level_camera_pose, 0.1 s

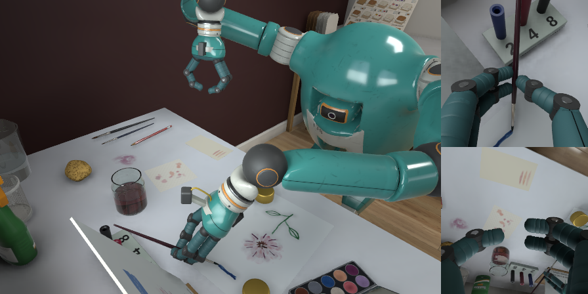R -35 326 784, -6 99 -12, 92 0 -39, 22, tips 0 -20 130, 12 19 130, -12 19 131. L -66 476 383, -60 80 -5, -8 0 100, 1, tips 0 10 145, 12 -9 147, -12 -9 146. Base. Camera 536, 1 54 84, 100 -1 0
R491581446494599488592500461022t500500500i500500500m500500500 L483619346440580495492500600001t500500500i500500500m500500500 B500500500

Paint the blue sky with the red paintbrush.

L486618344439579495492500600000t500486494i500512495m500512495
